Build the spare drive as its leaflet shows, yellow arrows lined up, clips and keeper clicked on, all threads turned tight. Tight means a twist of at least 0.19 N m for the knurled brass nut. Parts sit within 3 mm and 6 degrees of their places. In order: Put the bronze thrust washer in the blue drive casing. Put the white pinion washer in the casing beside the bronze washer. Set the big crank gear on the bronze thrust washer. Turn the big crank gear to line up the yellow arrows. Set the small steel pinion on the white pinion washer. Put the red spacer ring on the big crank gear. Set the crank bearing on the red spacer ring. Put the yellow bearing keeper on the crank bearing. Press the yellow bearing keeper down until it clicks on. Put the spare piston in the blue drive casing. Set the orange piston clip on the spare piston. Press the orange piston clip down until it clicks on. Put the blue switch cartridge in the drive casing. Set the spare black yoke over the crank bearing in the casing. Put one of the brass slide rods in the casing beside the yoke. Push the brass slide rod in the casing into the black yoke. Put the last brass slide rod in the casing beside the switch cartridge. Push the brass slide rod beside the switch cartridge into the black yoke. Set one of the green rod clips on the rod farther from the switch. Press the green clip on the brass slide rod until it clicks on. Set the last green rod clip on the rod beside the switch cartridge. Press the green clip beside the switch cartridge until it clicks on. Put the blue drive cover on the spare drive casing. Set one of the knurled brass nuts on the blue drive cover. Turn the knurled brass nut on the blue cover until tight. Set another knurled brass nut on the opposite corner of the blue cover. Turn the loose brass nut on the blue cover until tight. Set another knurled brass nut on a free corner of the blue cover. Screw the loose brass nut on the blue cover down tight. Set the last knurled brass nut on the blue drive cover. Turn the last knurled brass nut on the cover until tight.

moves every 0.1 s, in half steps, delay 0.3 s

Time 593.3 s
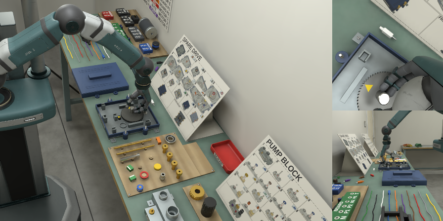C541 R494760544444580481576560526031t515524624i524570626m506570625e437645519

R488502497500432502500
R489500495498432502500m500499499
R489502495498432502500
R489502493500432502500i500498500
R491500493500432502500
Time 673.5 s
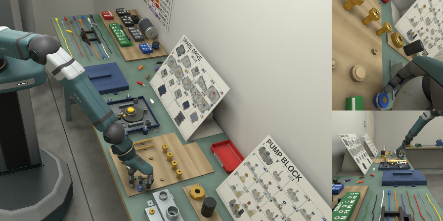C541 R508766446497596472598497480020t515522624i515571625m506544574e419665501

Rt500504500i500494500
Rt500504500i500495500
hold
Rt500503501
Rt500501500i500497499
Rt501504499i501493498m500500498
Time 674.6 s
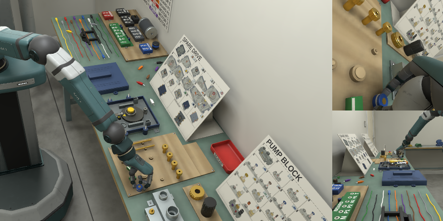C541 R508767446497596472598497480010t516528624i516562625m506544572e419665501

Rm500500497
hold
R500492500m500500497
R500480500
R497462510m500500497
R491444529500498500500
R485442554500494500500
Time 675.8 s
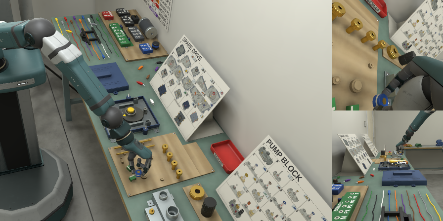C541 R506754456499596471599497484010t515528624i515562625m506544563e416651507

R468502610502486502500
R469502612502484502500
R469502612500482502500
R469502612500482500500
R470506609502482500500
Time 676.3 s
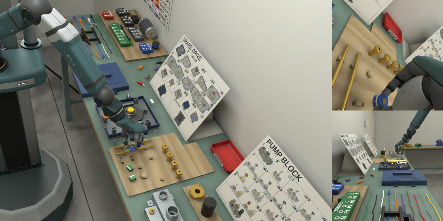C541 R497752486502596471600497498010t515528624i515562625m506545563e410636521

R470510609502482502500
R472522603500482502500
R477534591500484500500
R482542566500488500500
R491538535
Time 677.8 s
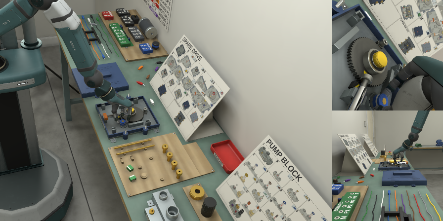C541 R486763525508596472597498523010t515528624i515562625m506545563e413635535

hold
hold
R500502500
R500504500
R500508500
R500510500
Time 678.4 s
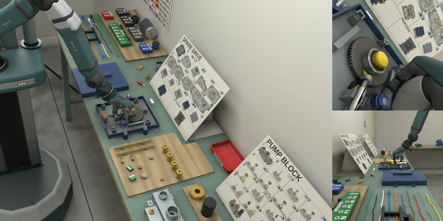C541 R487763526508596472597498523010t515528624i515562625m506545563e413635535

hold
hold
hold
Rt501505499i501496499
Rt499500500i500499500
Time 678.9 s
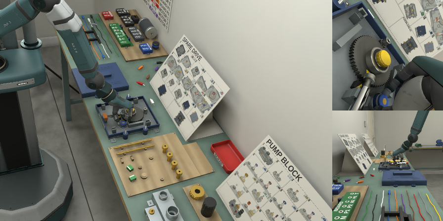C541 R487765526508596472597498523010t515528624i515562625m506545563e414636535

Rt500498500i500502500
Rt500496500i500504500
Rt500496500i500504500
Rt500498500i500504500m500500501
Ri499504500m500499503
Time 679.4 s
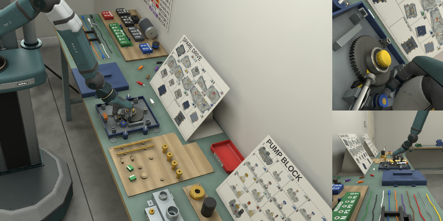C541 R487765526508596472597498523012t515526624i515563625m506545563e414636535

hold
R500500498
R500500498500500500500i500503500
hold
hold
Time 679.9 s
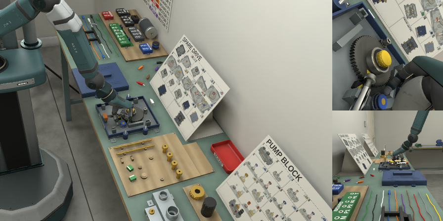C541 R487765526508596472597498523017t515523624i515568625m506544566e414636535

hold
R500488498
R500472500
R501454508506506499500
R502444518514512501500t500493500i499509501m500500502
R505446536526524499500t500481500i499519500m500500505
R507458556538534500500t500471500i500528500m500500506
R509470575550548501500t501472498i501526498m500500505
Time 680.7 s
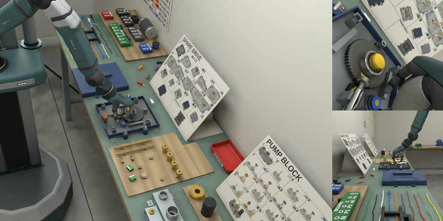C541 R487760526508596474598498522018t515523624i515570625m506544566e411633536

R509480588559556502500m500500503
R509484588557556503500m500500502
R508488580551548503500t500497500
R506492560536536502500m500500501
R502496538524522502500
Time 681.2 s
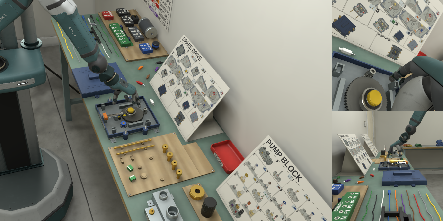C541 R489750545505599513598498480069t516490623i515605624m506544573e405627542

R500498520512512501500
hold
hold
hold
hold
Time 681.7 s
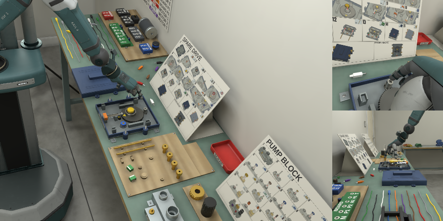C541 R490748557509593535590507458071t515488623i516605624m506544574e405627545

hold
B499500501
B497500507
B493500519
B489500532
R498500504 B484499544
B479499555
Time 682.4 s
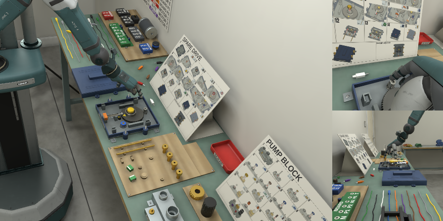C541 R490748560508593535591507459071t515488623i516605624m506544574e405627546

B476499564
B474498571
R500500500 B472498577
B470498579
B470498580
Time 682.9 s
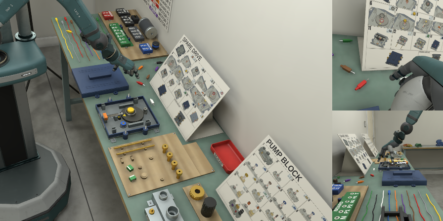C541 R482748596502593536597507477071t515488623i516605624m506544574e402627564

R498498500 B471498579
B472498575
B473498570
B476498562
B480499552
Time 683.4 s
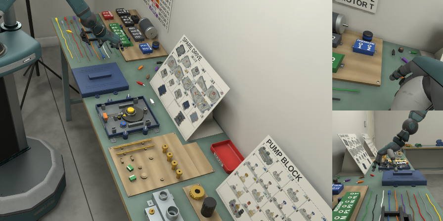C541 R457748646491593535600507506071t515488623i516605624m506544574e390627593

R502500498 B485499540
B489499529
R502500498 B494499517
R502500498
hold
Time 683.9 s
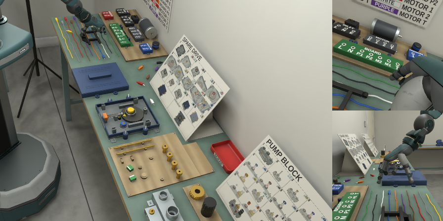C541 R433748676485593533597507525071t515488623i516605624m506544574e376627612

hold
hold
hold
hold
hold
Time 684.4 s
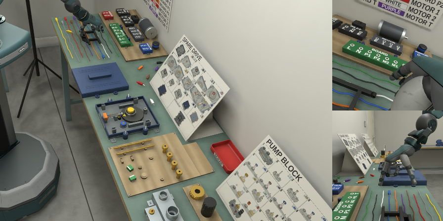C541 R430748678484593532596507526071t515488623i516605624m506544574e373627614

hold
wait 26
R499500506500498500500
R494502519500496500500
R488506537500492500500
R481512556500490500500
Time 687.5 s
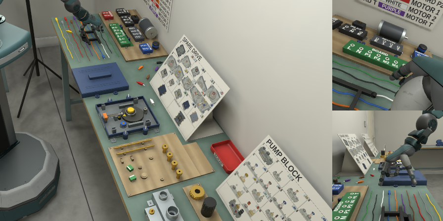C541 R430748678484593532596507527071t515488623i516605624m506544574e373627615

R475520571500486500500
R471528577500486500500
R476536567500488500500
R481542550500492500500
R489538527502496500500
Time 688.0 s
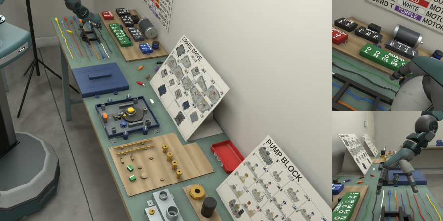C541 R425752693481593530593507536071t515488623i516605624m506544574e374633623

R495528511502498498500
R498514500
R500504500500500500500
hold
hold
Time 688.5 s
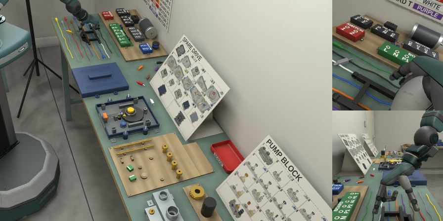C541 R423760700480593529591507540071t515488623i516605624m506544574e375639629

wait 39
R498506498
R498514498
R500524498
R500528500
R500524500
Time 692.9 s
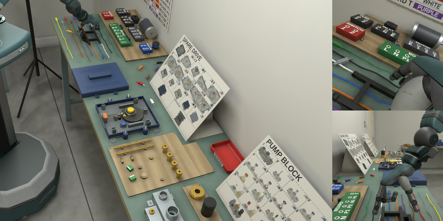C541 R423761700480593529591507540071t515488623i516605624m506544574e376640629

R500518500
R500510500
hold
hold
Rt500509501i500491501
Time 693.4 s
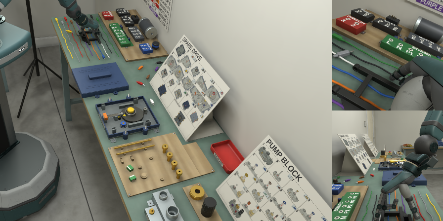C541 R423767700480593529591507540071t515488623i516605624m506544574e377644631

hold
Rt500504501i500495501
Rt500506502i500494502m500500499
Rt500512503i500488503m500500497
Rt500516502i500484502
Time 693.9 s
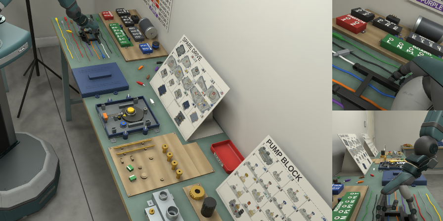C541 R423767700480593529591507540062t515494624i516599625m506544574e378644632

Rt500517502i500483502m500500497
Rm500500497
Rm500500497
R500502500500498500500t500515502i500485502m500500497
R500502500496492496500t500512502i500488502m500500497
R500502502489484495500t500511502i500489502m500500497
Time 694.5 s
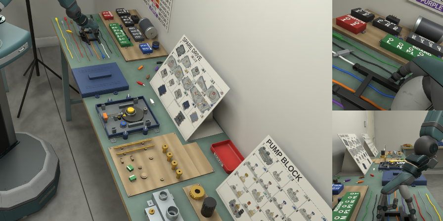C541 R423767700480593530591507540060t515495625i515597626m506544570e378644631

R498502504483476492500t499509501i501490501m500500497
R498502504481472490500t498508501i501491501m500500497
R496502504481468488500i501492501m500501498
R496502504481468488500t498508501
R496502504483466486500i500493501
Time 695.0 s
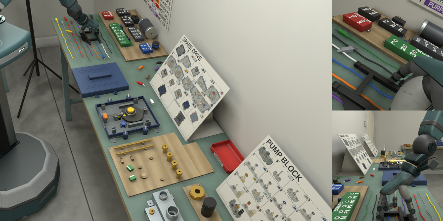C541 R423767700481596521587506549061t516495625i515597626m506544565e377644632

R496502504485466485500t498507501
R494502505487466485500i500493502
R494502505487466485500
R494502503486466483500m500500501
R494502503488466483500
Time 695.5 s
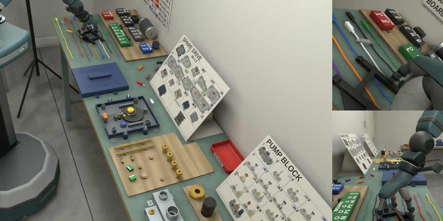C541 R423768700491600500568506573061t515495624i515598625m506545563e377645633

R494502503490466483500i501493501
R494502503490466483500
R494502501490468481500
R494502501492468481500
R494502501494468478500
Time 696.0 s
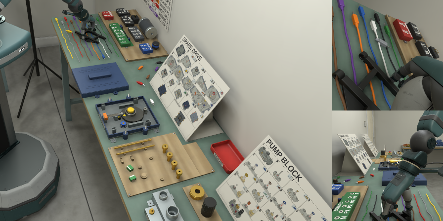C541 R423768700506599490547506588061t515495624i515598626m506545564e376645634

R496502500494468476500
R496502498494468476500
R494502499496470476500
R494502499497470474500
R496504496499472474500
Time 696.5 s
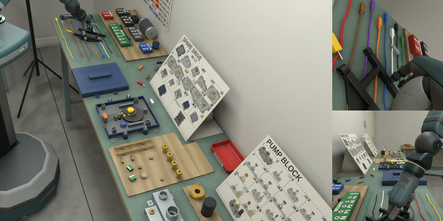C541 R422768700528595488521506598061t515495624i515598625m506545564e374644634

R496504498500476476500
R496502498500482482500
R498502498499490490500
hold
Rt501506502
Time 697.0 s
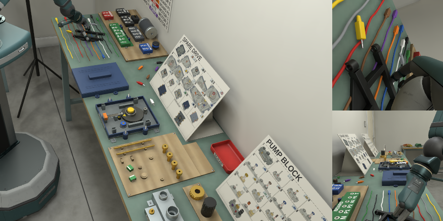C541 R422768700551586496497507600061t514495624i515598625m506545564e373644635

hold
Rt501509502i501491502
Rt501515502i501486502
Rt501517502i500483502
Rm500500499
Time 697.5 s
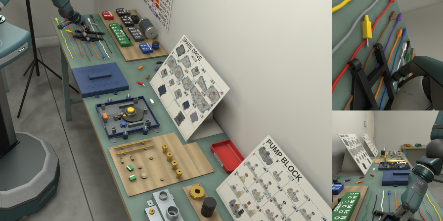C541 R422768700555584498493507599062t514494625i515598625m506545564e373644635

R500498500t501516502i501483502
R500494500
R500490500
R500488500
R500488500
hold
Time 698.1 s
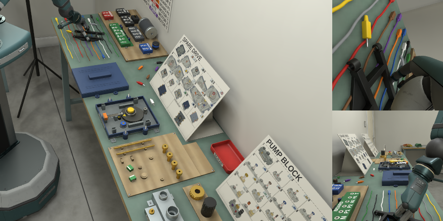C541 R422767700555584498493507599061t515495625i516598626m506545563e373644635

hold
hold
R500486500
R500472500
R500456498
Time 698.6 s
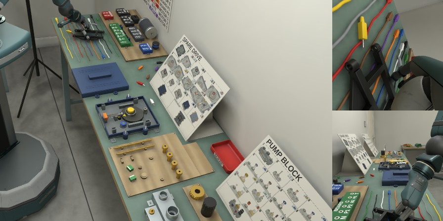C541 R422766700555584498493507599061t515495625i516598626m506545563e372642634

R500444498
R504434496500502500500
R511432487500504500500
R531438465500510500500
R553450441500514500500
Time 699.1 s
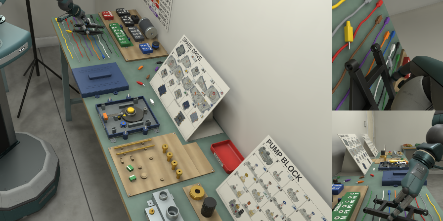C541 R422756700555584498493507600061t515495625i516598626m506545563e370637631

R567468425500518500500
R572484419500520500500
R574494416500522500500
R576496414498522500500
R574498414498522500500
